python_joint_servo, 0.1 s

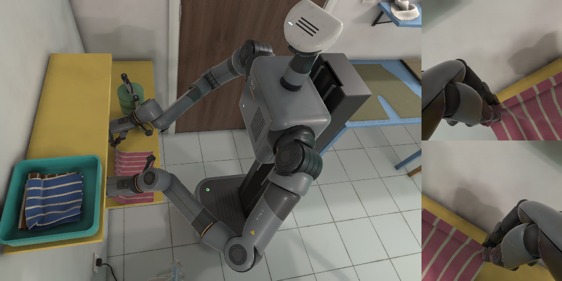R joints 16 33 -40 103 -4 -51 60, 619 -124 96, 31 14 -94, 95 0 31, 0, tips 15 41 124, 24 51 125, 6 50 125, -14 43 56. L joints 32 45 -61 103 -4 -51 86, 618 82 99, 31 -17 -94, -95 0 -31, 0, tips 16 -40 125, 24 -50 125, 6 -47 125, -14 -42 56. Torso joints 667. Base. Camera 456 503 1026, -21 -53 -82, -97 18 14
right.servo_j([0.274, 0.579, -0.690, 1.801, -0.076, -0.886, 1.045])
right.gripper.move(0.000)
right.move_thumb(0.015, 0.041, 0.124)
right.move_index(0.024, 0.051, 0.125)
right.move_middle(0.006, 0.050, 0.125)
right.move_ring(-0.014, 0.043, 0.056)
left.servo_j([0.555, 0.782, -1.062, 1.797, -0.074, -0.894, 1.494])
left.gripper.move(0.000)
left.move_thumb(0.016, -0.040, 0.125)
left.move_index(0.024, -0.050, 0.125)
left.move_middle(0.006, -0.047, 0.125)
left.move_ring(-0.014, -0.042, 0.056)
torso.move(0.667)
base.move(0.000, 0.000, 0.000)

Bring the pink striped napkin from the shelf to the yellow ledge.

right.servo_j([0.198, 0.576, -0.683, 1.853, -0.189, -0.851, 1.080])
right.move_thumb(0.021, 0.072, 0.109)
right.move_index(0.022, 0.032, 0.116)
right.move_middle(0.006, 0.035, 0.116)
left.servo_j([0.486, 0.798, -1.047, 1.846, -0.197, -0.889, 1.541])
left.move_thumb(0.022, -0.076, 0.108)
left.move_index(0.022, -0.033, 0.117)
left.move_middle(0.006, -0.033, 0.116)
left.move_ring(-0.013, -0.042, 0.057)
